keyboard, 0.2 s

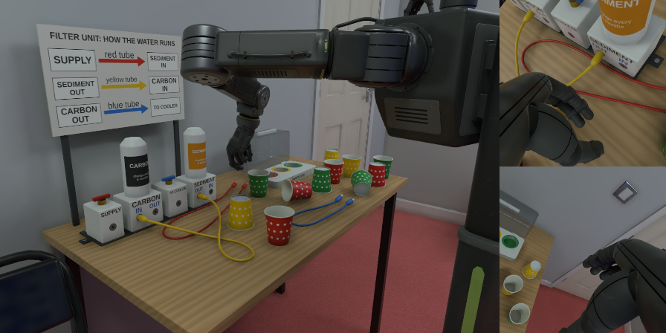R 547 -152 1234, 0 100 -1, -55 1 84, 81, tips 13 -10 103, 18 89 104, 3 90 105, -11 90 102, -24 88 86. L -14 268 1003, 32 86 40, 76 -48 44, 24, tips 13 -21 105, 20 -58 105, 6 -57 106, -8 -33 56, -18 -33 50. Base. Camera 418, 0 27 96, 100 -1 0

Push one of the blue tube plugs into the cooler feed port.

R> d3 r2 s5 L> d2 r2 s3 B -34 4 -0.4
